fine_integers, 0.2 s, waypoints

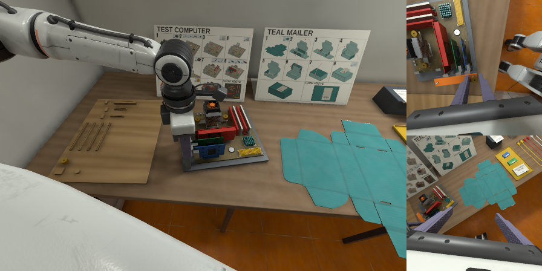R 369 -219 389, 42 3 -91, -34 -92 -19, 128. L 390 192 120, 1 0 -100, -85 -53 0, 28. Base. Camera 141 31 529, 59 26 -77, 40 -92 0
36881,-21896,38933,-29059,5776,-6374,12800,38972,19197,11966,-27466,15193,-83,2769,0,0,0

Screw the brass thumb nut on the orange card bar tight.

36880,-21888,38925,-29061,5777,-6372,12800,39065,19233,11966,-30314,8094,-70,2769,23,-2,0
